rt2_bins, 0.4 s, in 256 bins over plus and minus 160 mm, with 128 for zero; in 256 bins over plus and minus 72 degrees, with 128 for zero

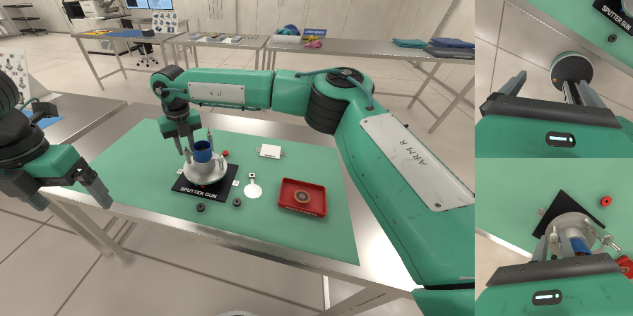R 600 149 122, 0 0 -100, 48 -88 0, 27. L 347 299 207, 0 0 -100, 0 -100 0, 110. Camera 138 0 503, 74 -2 -68, -3 -100 0

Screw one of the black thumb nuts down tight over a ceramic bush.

0 123 127 169 128 128 154 193 128 128 128 128 128 128 0
